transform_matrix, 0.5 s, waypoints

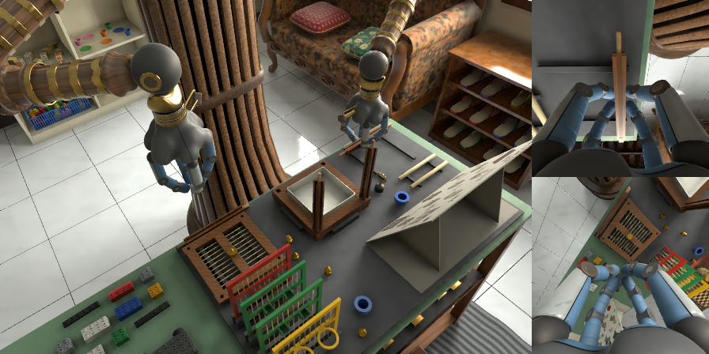R 461 -358 341, 0 0 -100, 100 -9 0, 13, tips 0 -16 179, 16 0 179, 0 16 179, -16 0 179. L 385 273 49, 0 0 -100, -71 -71 0, 27, tips 0 24 177, 22 -3 177, 2 -23 177, -22 3 177. Base. Camera 1054 -528 973, -58 35 -73, 58 81 -7
right matrix: 0.087 0.996 0.000 0.461 0.996 -0.087 0.001 -0.358 0.001 0.000 -1.000 0.341; gripper: 0.013; thumb: 0.000 -0.016 0.179; index: 0.016 0.000 0.179; middle: 0.000 0.016 0.179; ring: -0.016 0.000 0.179
left matrix: 0.705 -0.709 -0.003 0.385 -0.709 -0.705 -0.003 0.273 0.000 0.004 -1.000 0.049; gripper: 0.027; thumb: 0.000 0.024 0.177; index: 0.022 -0.003 0.177; middle: 0.002 -0.023 0.177; ring: -0.022 0.003 0.177
base: 0.000 0.000 0.000

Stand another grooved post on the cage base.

right matrix: 0.088 0.996 0.003 0.461 0.996 -0.088 -0.002 -0.357 -0.002 0.004 -1.000 0.341; index: 0.016 0.000 0.178; middle: 0.000 0.016 0.178; ring: -0.016 0.000 0.178
left matrix: 0.706 -0.708 -0.005 0.385 -0.682 -0.678 -0.274 0.239 0.191 0.197 -0.962 0.097; gripper: 0.012; thumb: 0.000 0.017 0.174; index: 0.012 0.005 0.172; middle: -0.001 -0.014 0.172; ring: -0.012 -0.004 0.172
base: 0.000 -0.001 0.000
